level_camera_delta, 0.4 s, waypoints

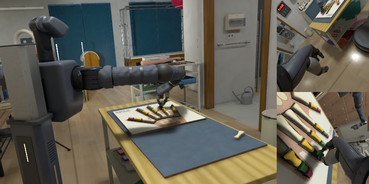R 120 402 1367, -7 93 37, -98 0 -19, 5, tips 16 32 124, 16 59 125, 7 45 63, -10 43 56, -22 42 51. L -703 300 1628, 0 100 0, -100 0 4, 20, tips 15 -23 125, 15 -71 126, 7 -44 74, -10 -41 66, -21 -39 60. Base. Camera 463, -2 23 97, 100 8 0

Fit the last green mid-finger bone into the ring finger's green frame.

R500506500500500500495t501510497i502490497m500499501r500499501l500500500 L500500500500500500499t500500500i499499500m500500500r500499499l500500500 B500500499
